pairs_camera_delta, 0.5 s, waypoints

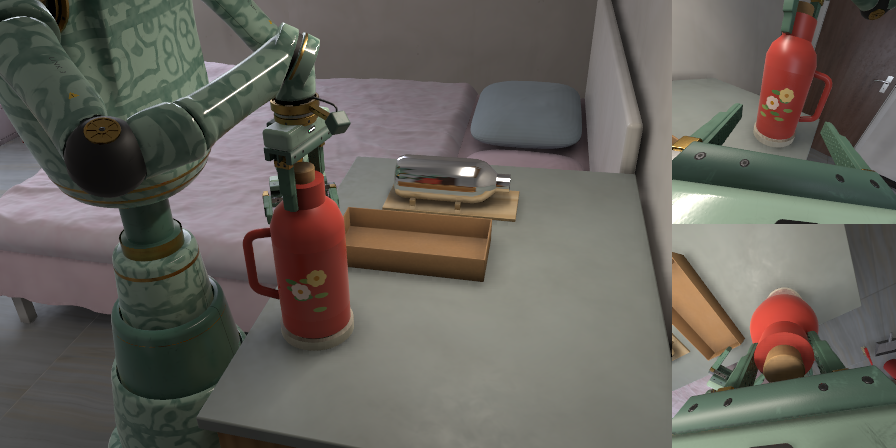R -48 -49 1006, 7 86 51, -51 47 -72, 65. L -61 -21 1210, 13 51 -85, -99 12 -8, 110. Base. Camera 729, -7 -86 -51

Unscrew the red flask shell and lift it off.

R: position x=-1 y=+9 z=+5 rotation rx=-4.7 ry=-56.9 rz=-33.1 grip=-10 | L: position x=+1 y=+0 z=+0 | base forward=+0 left=+0 turn_left=+0.0
